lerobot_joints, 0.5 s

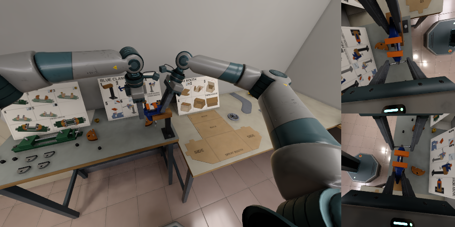R joints 93 42 -82 98 108 -78 -34, 622 -127 1111, -1 44 -90, 100 1 0, 22. L joints 106 13 -95 93 -84 87 -9, 621 -17 1117, 16 2 -99, -99 -2 -16, 63. Torso joints 750. Base. Camera 138 -27 1485, 73 -23 -64, -30 -96 0
{"right_j1.pos": 93.1, "right_j2.pos": 41.7, "right_j3.pos": -82.0, "right_j4.pos": 98.3, "right_j5.pos": 108.1, "right_j6.pos": -77.6, "right_j7.pos": -33.8, "right_grip.pos": 17, "left_j1.pos": 105.8, "left_j2.pos": 13.0, "left_j3.pos": -94.9, "left_j4.pos": 93.1, "left_j5.pos": -84.1, "left_j6.pos": 87.3, "left_j7.pos": -9.1, "left_grip.pos": 49, "t1.pos": 749.8, "forward.pos": 0.0, "left.pos": 0.0, "turn_left.pos": 0.0}

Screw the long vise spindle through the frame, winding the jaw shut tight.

{"right_j1.pos": 93.1, "right_j2.pos": 41.7, "right_j3.pos": -82.1, "right_j4.pos": 98.3, "right_j5.pos": 108.1, "right_j6.pos": -77.7, "right_j7.pos": -33.8, "right_grip.pos": 0, "left_j1.pos": 106.6, "left_j2.pos": 14.5, "left_j3.pos": -95.7, "left_j4.pos": 94.9, "left_j5.pos": -84.3, "left_j6.pos": 86.2, "left_j7.pos": -8.9, "left_grip.pos": 42, "t1.pos": 749.8, "forward.pos": 0.0, "left.pos": -0.1, "turn_left.pos": 0.0}
